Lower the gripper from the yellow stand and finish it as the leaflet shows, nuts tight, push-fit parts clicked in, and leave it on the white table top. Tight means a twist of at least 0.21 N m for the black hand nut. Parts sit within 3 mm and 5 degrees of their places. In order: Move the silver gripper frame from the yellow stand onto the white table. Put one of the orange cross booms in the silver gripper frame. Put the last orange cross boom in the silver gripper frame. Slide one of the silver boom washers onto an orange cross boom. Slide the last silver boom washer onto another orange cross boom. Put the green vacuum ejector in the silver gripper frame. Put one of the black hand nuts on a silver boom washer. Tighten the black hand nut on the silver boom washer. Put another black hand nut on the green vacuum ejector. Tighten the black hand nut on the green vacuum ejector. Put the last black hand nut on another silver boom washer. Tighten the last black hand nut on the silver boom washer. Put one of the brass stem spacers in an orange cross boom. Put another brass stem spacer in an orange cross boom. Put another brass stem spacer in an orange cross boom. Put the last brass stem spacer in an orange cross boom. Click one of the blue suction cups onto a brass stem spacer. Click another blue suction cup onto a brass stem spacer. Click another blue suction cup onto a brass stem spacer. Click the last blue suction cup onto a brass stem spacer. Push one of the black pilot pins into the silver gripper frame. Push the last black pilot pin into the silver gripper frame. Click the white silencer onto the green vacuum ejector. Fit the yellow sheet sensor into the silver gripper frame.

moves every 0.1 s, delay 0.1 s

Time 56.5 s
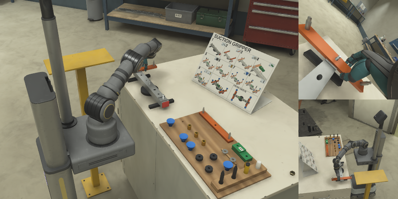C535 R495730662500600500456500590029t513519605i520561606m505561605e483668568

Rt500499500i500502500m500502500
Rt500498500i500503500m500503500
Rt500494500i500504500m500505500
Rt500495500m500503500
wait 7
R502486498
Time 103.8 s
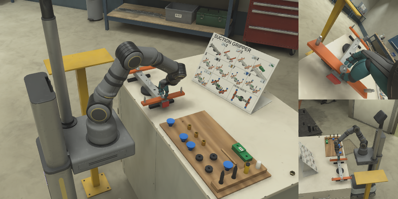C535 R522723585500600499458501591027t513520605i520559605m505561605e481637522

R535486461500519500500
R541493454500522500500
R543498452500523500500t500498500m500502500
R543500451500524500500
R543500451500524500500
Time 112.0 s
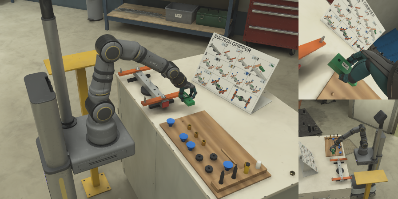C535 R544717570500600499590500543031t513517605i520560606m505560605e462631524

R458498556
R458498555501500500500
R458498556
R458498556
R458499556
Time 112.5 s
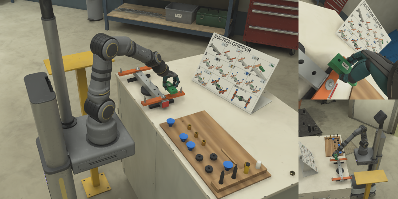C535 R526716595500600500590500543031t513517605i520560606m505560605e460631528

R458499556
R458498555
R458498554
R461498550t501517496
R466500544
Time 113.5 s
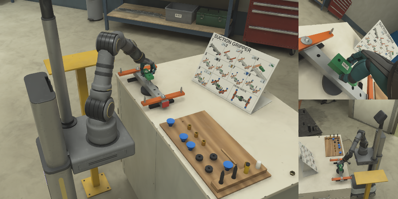C535 R500720627500600500590500543031t513517605i520560606m505560605e461636546

hold
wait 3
R502499498
hold
hold
hold
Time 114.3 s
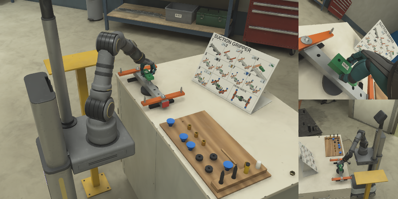C535 R501720627500600500590500543031t513517605i520560606m505560605e461636546

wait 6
R502500500502500501500
R502502500504501502500
R503504499504501502500
R502506499
R502509499501500501500
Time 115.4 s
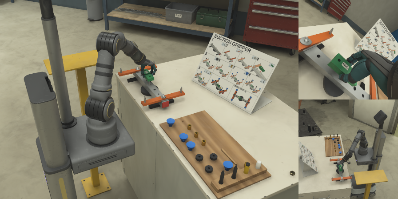C535 R501721627498600504591500542031t513517605i520560606m505560605e461636545

R501512499
R500514499
R500514499
R500512499
R501509499
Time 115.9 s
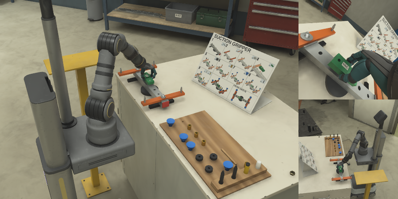C535 R501727627498600504590500543031t513517605i520560606m505560605e462638548

R501506499
hold
hold
hold
Rt500513497i499493498m500495498
Rt500504500i500497500m500498500
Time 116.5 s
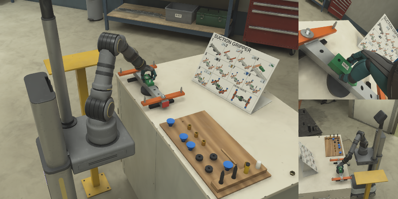C535 R501729627498600504590500543031t513517605i520560606m505560605e462638549

Rt500499500i500501500m500501500
Rt500499500i500501500m500501500
Rt500499500i500502500m500502500
Rt500498500i500502500m500502500
Rt500495500i500506500m500505500
Rt500496500m500504500
Rt500498500
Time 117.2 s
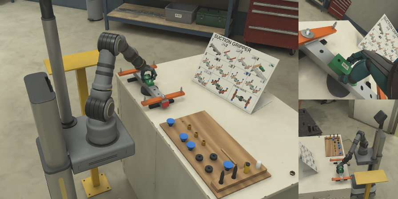C535 R501729627498600504590500543041t512512605i521565606m505565605e462638549

hold
R501498499t500501500i499500500
R501488499
R503477497t500502500i500499500
R511471486500498500500t501506499i500497499m500497499
R520473473500496500500t500501500i500499500m500499500
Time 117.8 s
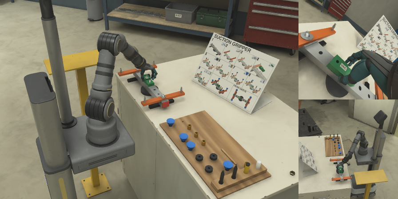C535 R502724627498600504590500543042t512512605i520567606m505567605e462636545

R530482460499494499500i500499500
R537491452499492499500
R540497448499492499500
R541499446499491500500
R540500446499492500500
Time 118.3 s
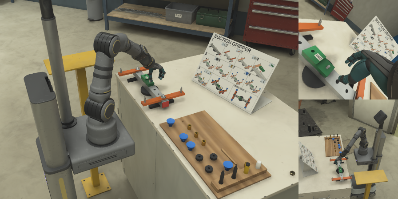C535 R515718609499600503586500552040t513513605i520566606m505566605e461632532

R540499445499492499500
R539499445499491499500
R537499443498491499500
R534500442498491499500
R531500441499491499500
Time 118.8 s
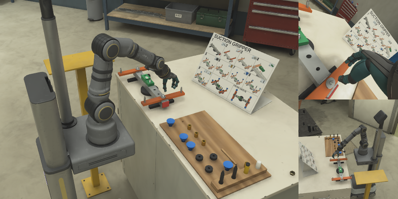C535 R532718585499600501579500562040t513513605i520566606m505566605e461630524

R528500440500490499500
R526499439500490499500
R523499438500490499500
R520500436499491500500
R517500435499491500500
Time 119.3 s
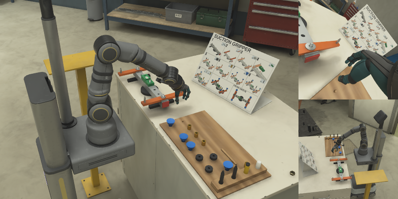C535 R543718559500600501569500572040t513513605i520566606m505566605e464630520

R515500435499491500500
R512500435500491500500
R510500434500491500500
R509500434500492500500
R509500433499492500500
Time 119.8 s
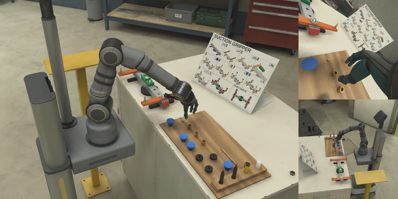C535 R549718531500600501559500581040t513513605i520566606m505566605e470632515

R509501434499492500500
R509502434500491500500
R509508435500491500500
R508515438500491500500
R507523446499492500500
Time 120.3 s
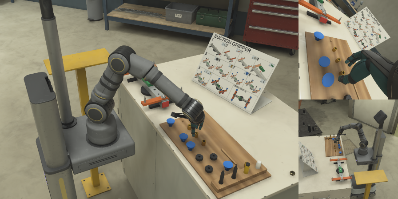C535 R553720502500600501548500588040t513513605i520566606m505566605e482638506

R506528457499494500500
R504528472500496500500e522519486
R502525484500498500500
R501516494
hold
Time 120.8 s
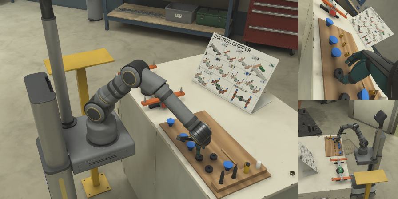C535 R555731488500600501541500591040t513513605i520566606m505566605e491646500

hold
R500500500
hold
hold
hold
R500500501
hold
hold
R500500501
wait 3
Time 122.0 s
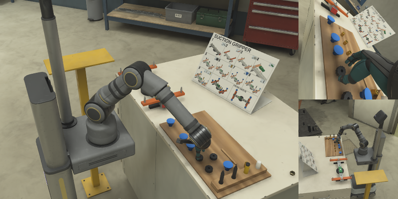C535 R555732488500600500541500591040t513513605i520566606m505566605e491646500

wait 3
R500506500
R500512500
R500516500
R501515500
R501510500
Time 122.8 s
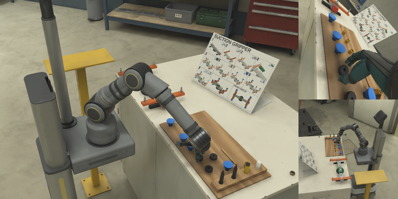C535 R555736487500600500541500591040t513513605i520566606m505566605e492647499

hold
R500502501
Rt500503500i500497500m500497500
Rt500506500i500494500m500495500
Rm500495500
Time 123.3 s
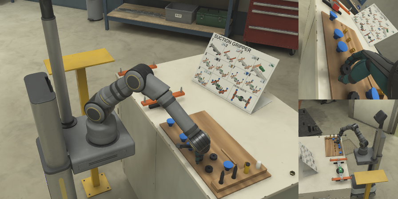C535 R555738488500600500541500591035t513515605i520563606m505563605e493648499

Rt500505500i500494500m500495500
Rt500505500i500494500m500495500
Rt500505500i500494500m500495500
Rt500500499i500499499m500497500
Rt501508498i499496499m500498499
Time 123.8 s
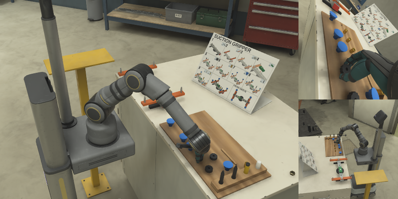C535 R555738488500600500541500591027t512518605i520557606m505558606e493648499

Rt501515496i499493498m500496498
Rt502520495i499491498m500494497
Rt502518495m500493497
Ri498490497
hold
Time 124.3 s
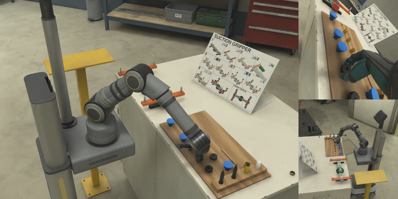C535 R555738488500600500541500591024t512521604i521557606m505558605e493648499

hold
R500487501
R499473503500499500500
R496459512500497500500
R491454523500494500500
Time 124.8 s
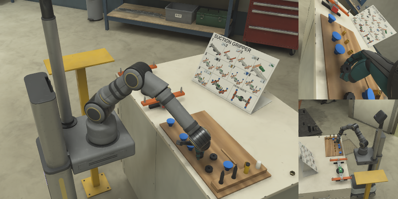C535 R554731489500600500540500592024t512521604i520557605m505558605e490645501

R485458538500491500500
R480466550500489500500
R477478558500488501500
R476488562500487501500
R475495564500487501500
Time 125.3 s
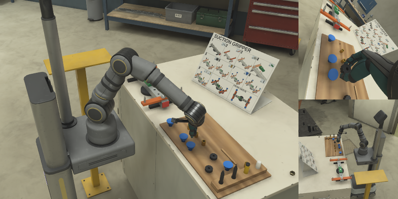C535 R546717509500600500526500597024t512521604i520557605m505558605e478635510

R475498564500487500500
R475498564500487500500
R475498564501487501500
R475498564501488501500
R474498564501488501500
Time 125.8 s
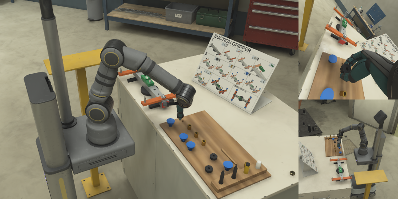C535 R535716537500600500507500600024t512521604i520557605m505558605e468631516

R474498564500488500500
R475498564500487500500
R475498564501487500500
R475498564501487500500
R475498563501488500500
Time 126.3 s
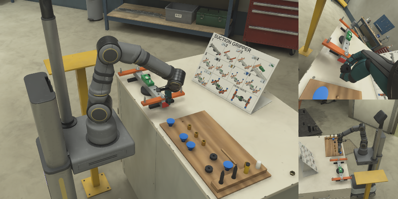C535 R524716565500600500488500599024t512521604i520557605m505558605e464630520

R475497563500488500500
R475497564500488500500
R475497564501488500500
R475498564501488500500
R475498564501487500500
